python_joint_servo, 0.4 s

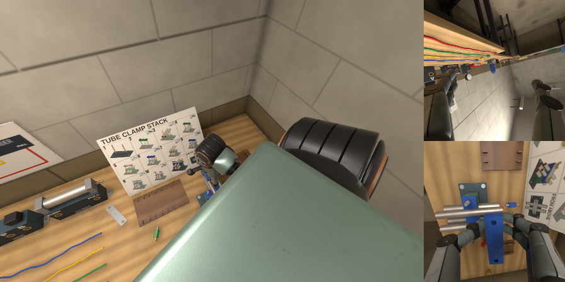R joints -20 9 130 5 -104 24, 321 -273 160, 11 -6 -99, 94 -33 12, 26, tips 0 -23 145, 12 20 146, -12 20 147. L joints -42 21 104 -73 -51 5, 302 502 133, 63 72 -29, -65 69 30, 126, tips 0 75 145, 12 -74 147, -12 -74 147. Torso joints 932. Base. Head -47 54. Camera 101 -53 824, 40 -43 -81, -73 -68 0
right.servo_j([-0.351, 0.161, 2.273, 0.087, -1.809, 0.425])
right.gripper.move(0.026)
right.move_thumb(0.000, -0.023, 0.145)
right.move_index(0.012, 0.020, 0.146)
right.move_middle(-0.012, 0.020, 0.147)
left.servo_j([-0.734, 0.359, 1.818, -1.283, -0.891, 0.091])
left.gripper.move(0.126)
left.move_thumb(0.000, 0.075, 0.145)
left.move_index(0.012, -0.074, 0.147)
left.move_middle(-0.012, -0.074, 0.147)
torso.move(0.932)
base.move(0.000, 0.000, 0.000)
head.move(-0.824, 0.943)

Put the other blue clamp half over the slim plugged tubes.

right.servo_j([-0.291, 0.107, 2.242, 0.112, -1.948, 0.421])
right.gripper.move(0.012)
right.move_thumb(0.000, 0.000, 0.135)
right.move_index(0.012, 0.002, 0.140)
right.move_middle(-0.012, 0.002, 0.140)
left.servo_j([-0.734, 0.359, 1.817, -1.284, -0.891, 0.092])
